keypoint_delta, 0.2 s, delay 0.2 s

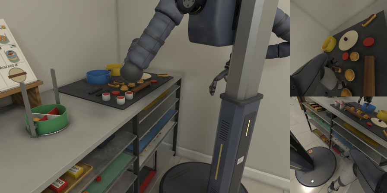R 458 443 1129, 15 92 -36, -97 21 12, 96, tips 15 -12 123, 21 106 124, 4 106 125, -13 107 122, -28 104 102. L -79 361 1211, -18 98 0, 20 3 -98, 37, tips 15 -11 124, 15 -83 126, 6 -43 74, -10 -40 66, -21 -39 59. Base. Camera 1253, 0 39 92, 100 0 0

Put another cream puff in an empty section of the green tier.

R500500500t500500500i500500500m500500500r500500500l500500500 L500518499500500505502500496t500500500m500500499r500500500l500500500 B500500500
